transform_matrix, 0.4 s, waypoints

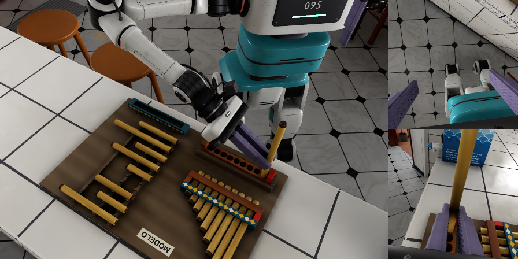R 492 -197 1013, 56 66 -50, 76 -65 0, 14. L 289 98 1200, 0 0 -100, 0 -100 0, 128. Base. Camera 894 -470 1668, -62 14 -77, 17 98 4
right matrix: 0.327 0.758 0.564 0.492 0.380 -0.652 0.656 -0.197 0.865 0.000 -0.501 1.013; gripper: 0.014
left matrix: 1.000 0.002 0.000 0.289 0.002 -1.000 -0.002 0.098 0.000 0.002 -1.000 1.200; gripper: 0.128
base: 0.000 0.000 0.000

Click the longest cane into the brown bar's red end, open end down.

right matrix: 0.327 0.758 0.564 0.492 0.381 -0.652 0.656 -0.197 0.865 0.000 -0.503 0.989; gripper: 0.000
